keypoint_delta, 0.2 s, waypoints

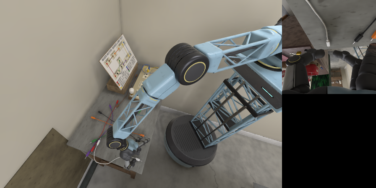R 25 879 176, 42 90 -14, 44 -7 89, 22, tips 0 -24 158, 30 122 159, 0 21 160, -30 124 157. Base. Camera 1732, 5 79 61, 100 -6 0

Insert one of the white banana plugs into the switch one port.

R501526496504500503501499514t500499500i500502498m500500500r500499500 B499500500
